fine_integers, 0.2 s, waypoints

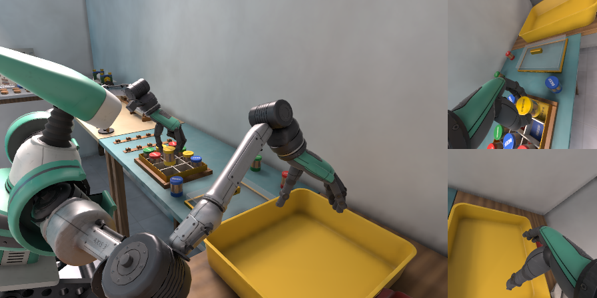R 550 -471 189, 0 0 -100, 87 -50 0, 96, tips 15 -12 123, 21 106 124, 4 106 125, -13 107 122, -28 104 102. L 474 67 124, 0 1 -100, -76 65 1, 36, tips 15 -20 124, 24 -71 126, 6 -72 125, -10 -42 57, -22 -41 51. Base. Camera 81 -819 541, 53 75 -39, 83 -56 4
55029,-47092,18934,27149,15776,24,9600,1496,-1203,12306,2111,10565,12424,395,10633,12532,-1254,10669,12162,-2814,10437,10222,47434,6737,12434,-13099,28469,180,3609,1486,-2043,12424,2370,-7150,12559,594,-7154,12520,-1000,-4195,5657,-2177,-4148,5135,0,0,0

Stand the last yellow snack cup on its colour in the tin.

55028,-47096,18930,27149,15775,24,9600,1492,-1200,12307,2112,10562,12425,393,10631,12533,-1256,10666,12164,-2815,10434,10224,47365,6721,11193,-13096,28473,182,2142,1512,-3027,12241,2306,-6677,12478,595,-6659,12361,-1046,-4147,5708,-2143,-4148,5132,1,-3,1
